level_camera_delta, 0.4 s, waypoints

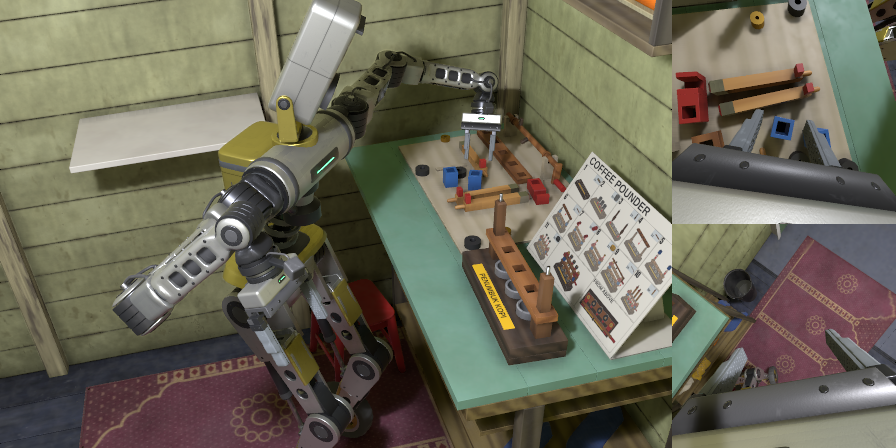R -114 799 857, 37 91 -21, -49 0 -87, 110. L 337 1042 1823, -13 87 -48, -97 -1 25, 57. Base. Camera 1162, -4 57 82, 100 7 0

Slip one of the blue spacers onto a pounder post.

R500501500500500500500 L494557508499501499500 B500500500
